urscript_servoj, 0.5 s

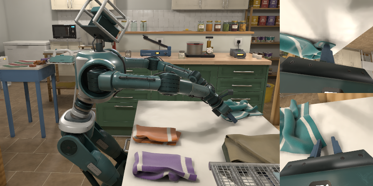R joints 92 21 -112 68 -121 40 62, 707 -112 818, 70 10 -70, 15 -99 0, 33. L joints 85 29 -98 65 63 -42 -140, 718 175 819, 68 -13 -73, 18 98 0, 0. Torso joints 280. Base. Camera 208 -1318 1312, 2 96 -28, 100 -2 0
servoj([1.6050, 0.3615, -1.9525, 1.1847, -2.1178, 0.6991, 1.0756]) # right
rq_move(180) # right
servoj([1.4805, 0.5039, -1.7023, 1.1390, 1.1046, -0.7310, -2.4356]) # left
rq_move(255) # left
set_torso([0.280])
set_base([0.000, 0.000, 0.0000])

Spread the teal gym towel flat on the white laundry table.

servoj([1.6191, 0.4523, -1.9640, 1.3430, -2.2233, 0.7707, 1.2129]) # right
servoj([1.4988, 0.5422, -1.7431, 1.2536, 1.0166, -0.7839, -2.2713]) # left
